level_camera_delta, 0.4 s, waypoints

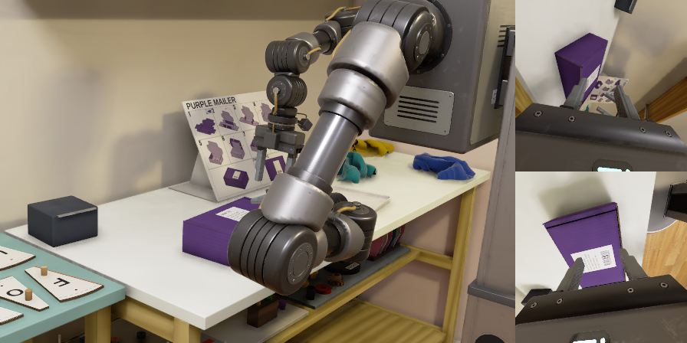R 63 431 1542, -9 99 -7, 84 4 -54, 65. L 36 445 1321, -51 32 80, -29 -94 19, 50. Camera 1390, 2 26 97, 100 -6 0

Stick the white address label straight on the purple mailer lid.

R528478536500500499515 L501500501501500500500
